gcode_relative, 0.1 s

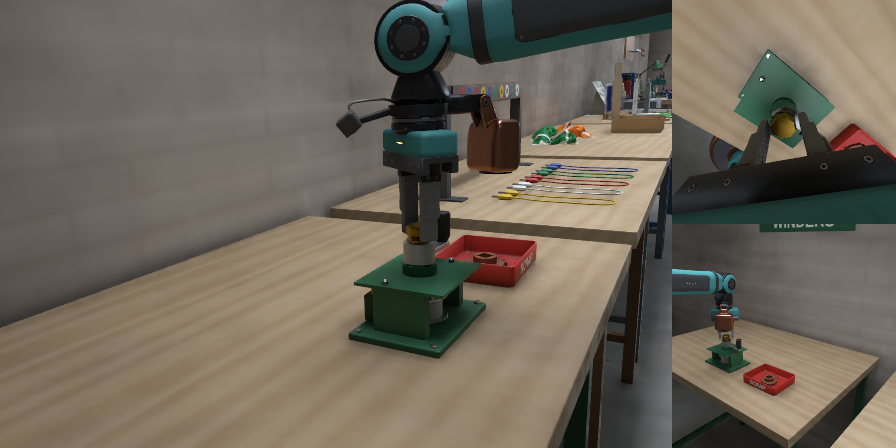R 681 -140 129, 0 0 -100, 46 -89 0, 40. Camera 678 568 302, 15 -96 -23, -99 -14 -5

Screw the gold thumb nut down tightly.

G91 G1 X0.1 Y0.0 Z0.8 A0.1 B0.0 C11.0 S39.6
